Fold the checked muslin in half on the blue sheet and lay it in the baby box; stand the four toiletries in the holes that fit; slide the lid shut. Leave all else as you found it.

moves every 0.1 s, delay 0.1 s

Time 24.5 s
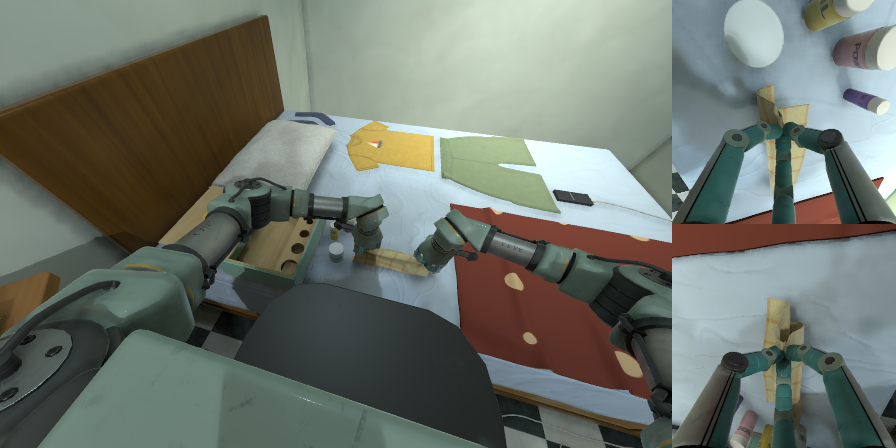C550 R569656339507597523428521434000t500491645i508505646m494503646e612579278 L521656353507597522476480595000t500507646i507494645m496497644e450581331

R487529457506500498500 L486529457506500498500e493505498
R488522463506500499500e504505492 L488522462505500498500e497503499
R489517468505500499500e501481511 L490517467505500498500e501499500
R489512474505500499500e494460530 L491513473504500498500e503499500
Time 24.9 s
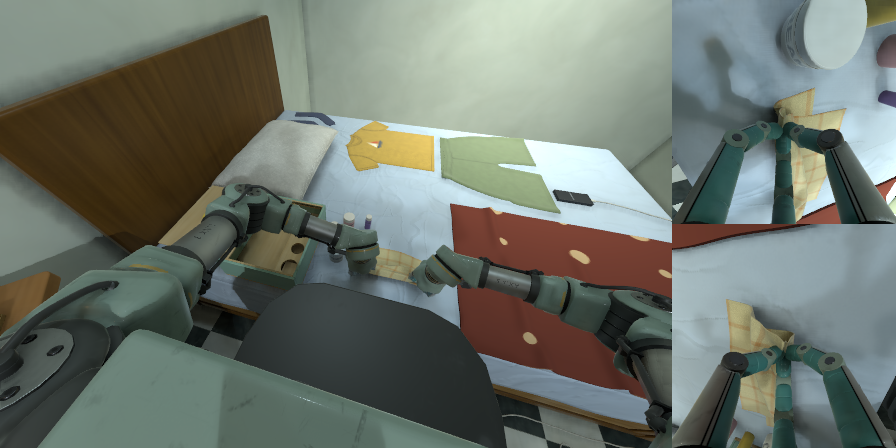C550 R565665326509595529429526435000t500491645i508505646m494503646e615586271 L518665341509595529476474594000t500507646i507494645m496497644e447583331

R492509478e486450541 L493509478504500499500e503499500
R497506484502500499500e485457536 L495506485e502500500
Re489472523
L498500496500500500500
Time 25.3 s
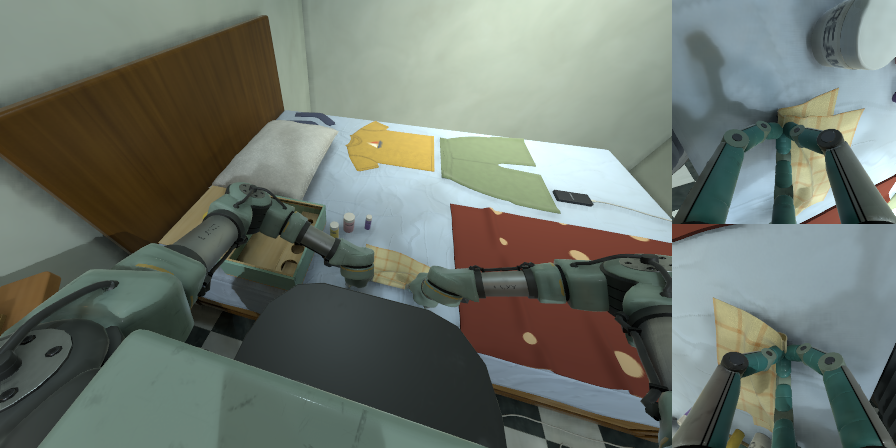C550 R563669320509594534429530436000t500491645i508505646m494503646e612574281 L516669334510594532476471592000t500507646i506494645m496497644e448583331

Ri484490490 L499499498
hold
hold
hold
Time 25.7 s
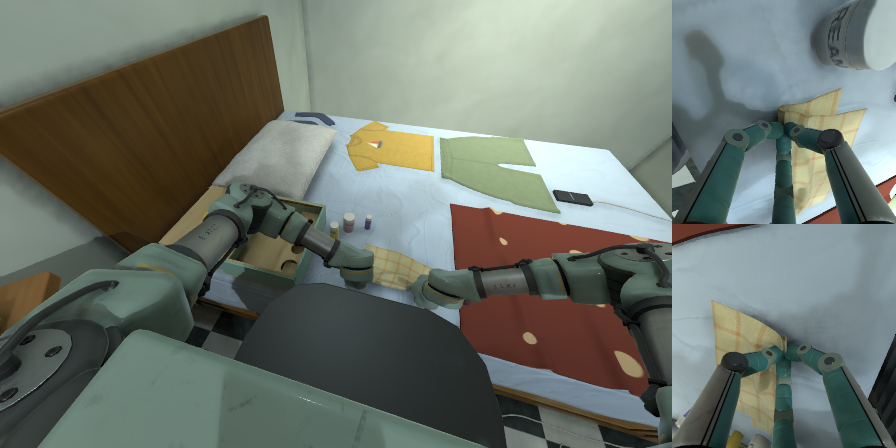C550 R563669320510594533429530436000t500491646i508505646m494502646e611571283 L516669334510594532476471593000t500507646i507495645m496497644e448583331

Rt500511494
R500498499t500506496i489493492m510495493 Lt500493495i492505494m507504495
Rt500492500i503502498m495504499 Lt500508499i506498499m492496500
Rt500479501i517510500m481512501 Lt500520501i519490502m479488503
Rt500477502i521512502m477514502 Lt500522501i521488502m477486503
Rt500483501i518510502 L500499499t500519501
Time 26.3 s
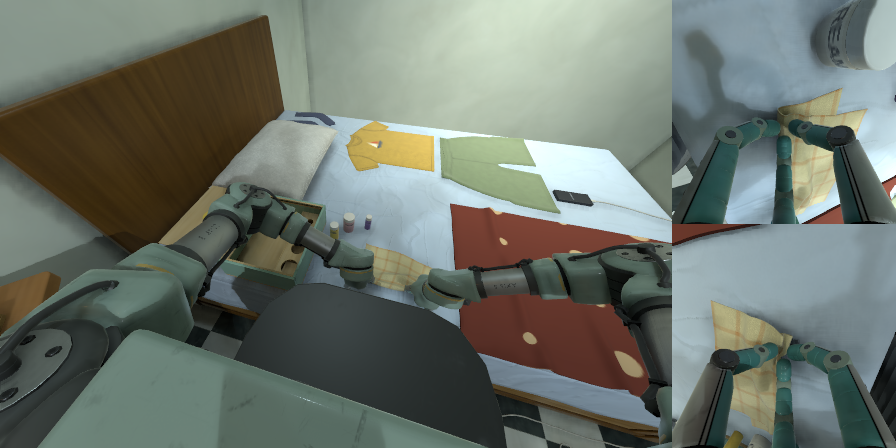C550 R563669319510594533429530436021t500478646i515509645m486508645e611571283 L516669334510594532476471593021t500519646i516491645m485491645e448583331

Rt500493500
Lt500504500m496498500
R499499499e498498503 L499499499i503499501
R499499498i502502501e497497504 L499499498i503499501
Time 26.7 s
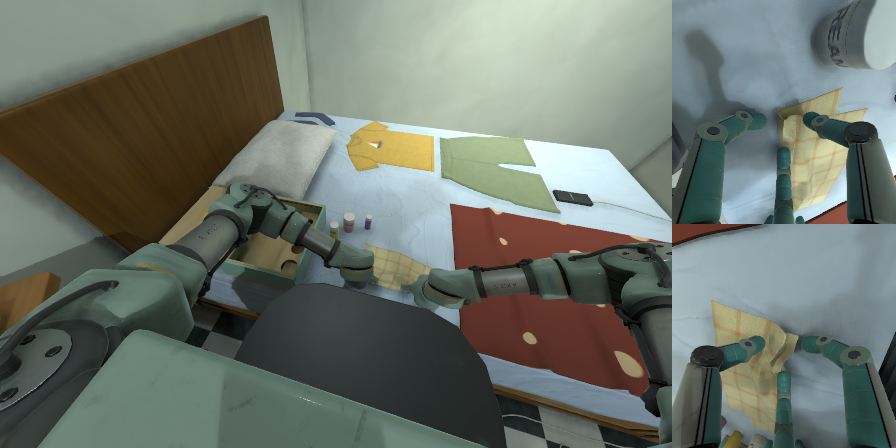C550 R563669320510594533429530436049t500467647i527516646m471516647e611570283 L516669334510594532476471593049t500533647i527484646m472483646e449583331

R499499497e496494506 L499499497i503498501
R499499496i502502501e495493507 L498499497i503498501e502499500
R499499496e494491508 L498499496i503498501e502497501
R493498494500500501500i503502501e482479520 L498497493i504497501e504492503
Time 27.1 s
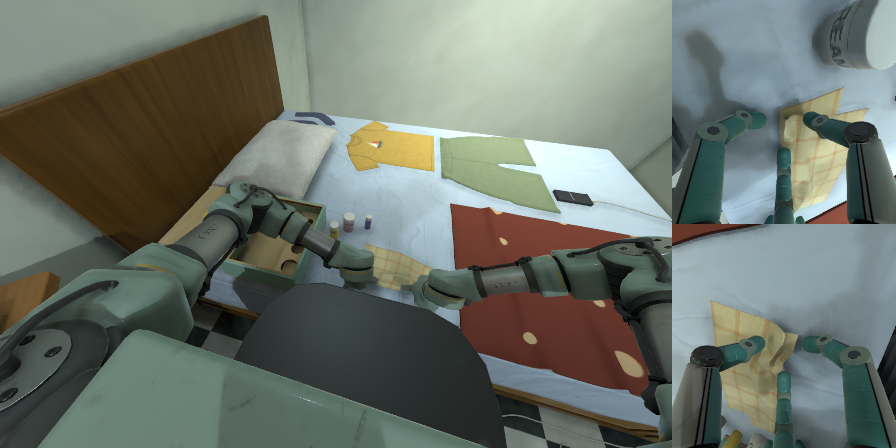C550 R563668319509594533429530436049t500467647i528516646m471516647e610569285 L516668333510594532476471593049t500533647i527485646m471483646e449583331

R493495490e466461534 L497495489e506490504
R496489489495500501500i503503501e467453533 L497489489496500501500i504497502e504484506
R502482492490501502500e482454520 L497483492491500503500
R505475498483501503500i500500499e498458506 L499476499484500505500i499501500
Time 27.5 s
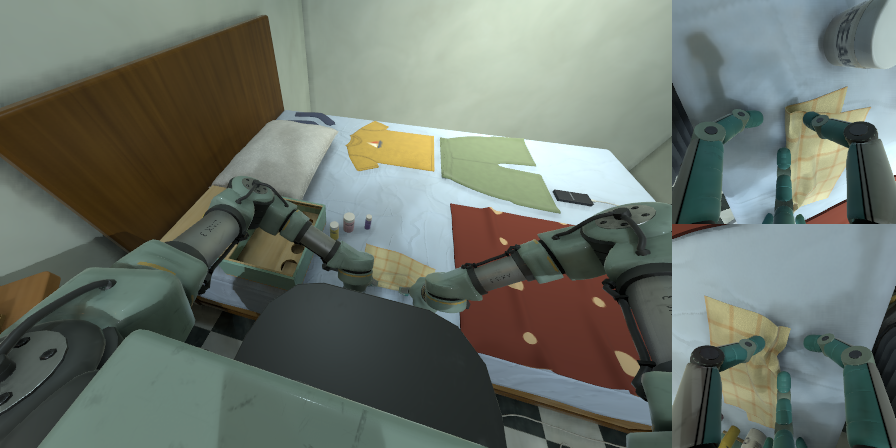C550 R562667316508595530429527435051t500467647i530518647m471516647e602556294 L515667330509595529476474593053t500533647i532482648m471483646e450578332

R505471504478501505500i499499499e504464500 L501472506479500507500i497502499
R504471509477500506500e504470498 L503471510478500507500e500481506
R501474510480500507500i499499500e503478498 L504474510480500506500e504480505
R499480508485500506500e502487499 L503480507485500504500e505487503
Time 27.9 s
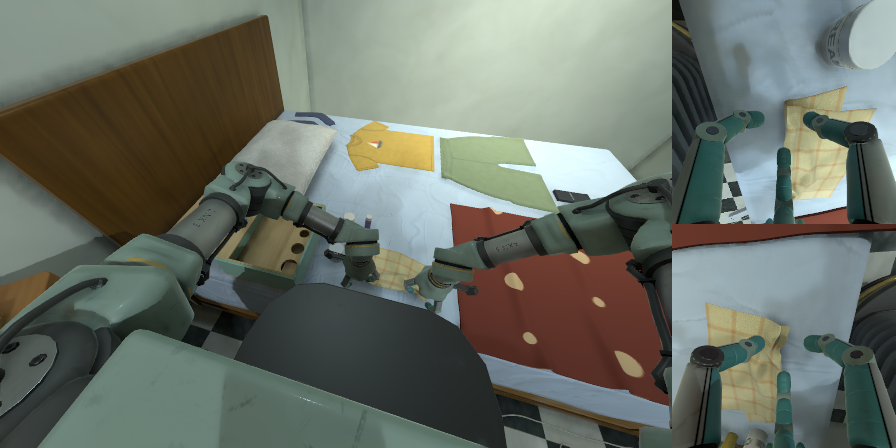C550 R563660317505599511428511432051t500467647i529517646m471516647e603548293 L515660331503599511477490597051t500533647i529483647m471483646e450573334

R498487504490501504500 L502487504490500502500e505491502
Le503496501
hold
R500498499
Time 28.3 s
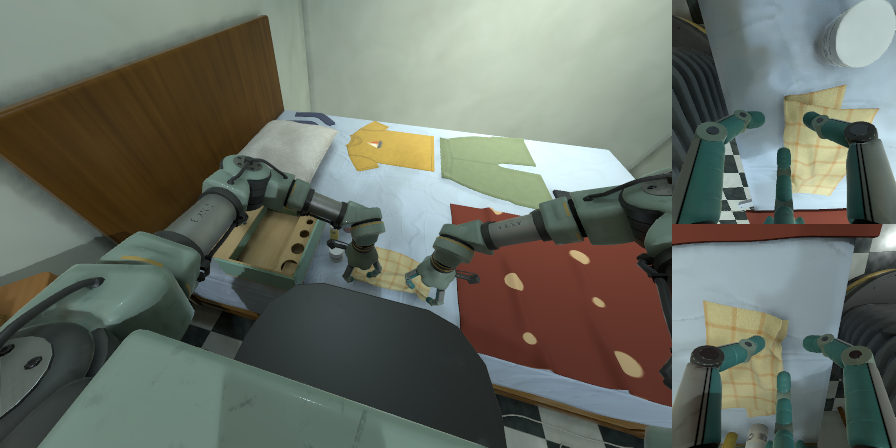C550 R563656318500600500427500432050t500467647i529516646m471516647e603545293 L515656333500600500477500597051t500533647i529483647m471483646e451569335

R500498499500500500500
hold
L500500500t500493500i494503500m505503500
L503501503t500488500i489506500m510506500
L506504508t500488500i489506500m510506500
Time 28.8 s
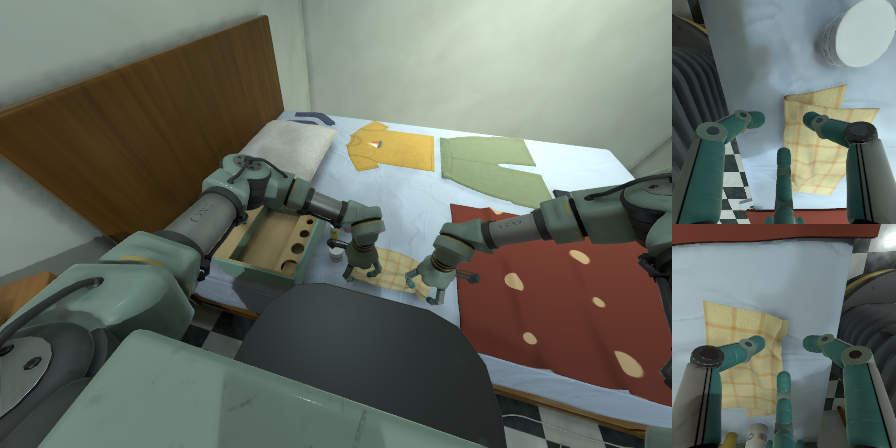C550 R563656318500600500427500432050t500467647i529516646m471516647e603544293 L515656333500600500477500597049t500532647i528484647m472484646e451569335

L512508515t500489500i489506500m510506500
L515511521t500497499i496502498m503502499
L518513525501500500500t500499500i498501500m501501500
L519514527t500498499i497502499m502501499
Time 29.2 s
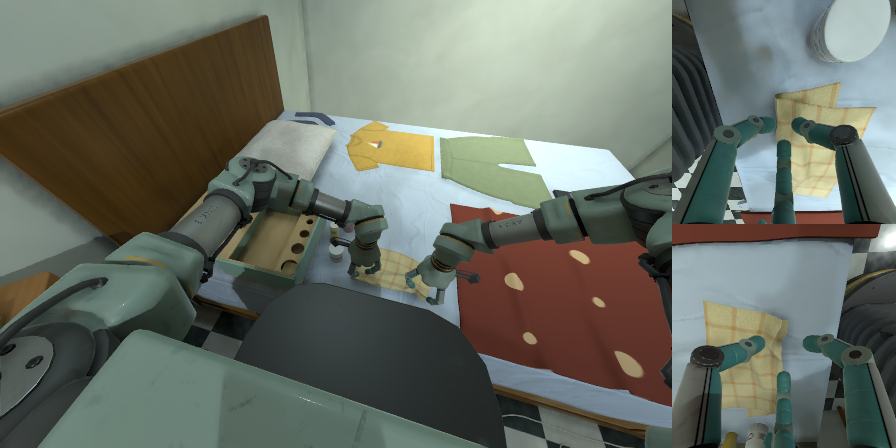C550 R563656318500600500427500432050t500467647i529516646m471516647e603544293 L519659337500600500477500597022t500519646i516491646m483490646e456571334

L518516525t500493498i491505497m509505497
L516517522t500497500i498501500m503502500
L511516515t500497499i496503498m504502498
L506515510t500502502i503498502m498499502
